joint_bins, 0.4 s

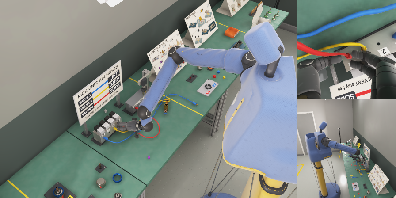R joints 66 32 -107 98 -52 -79 109, 817 -200 47, 75 -33 -58, 62 67 41, 22, tips 0 -23 159, 15 21 160, -15 20 160. Torso joints 909. Camera 312 1094 1699, 17 -68 -71, -97 -24 0

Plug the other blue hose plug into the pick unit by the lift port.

124 139 142 150 122 121 117 40 128 129 128 128 127 128 128 128 128 128
